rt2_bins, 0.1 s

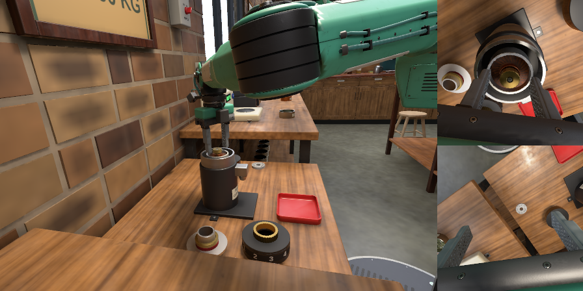R 424 20 467, 0 0 -100, 0 100 0, 110. L 547 374 203, 0 0 -100, -24 -97 0, 54. Camera 119 901 429, 59 -74 -32, -79 -61 -6

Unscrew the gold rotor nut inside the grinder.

0 128 128 128 128 128 128 0 128 128 126 127 128 128 129
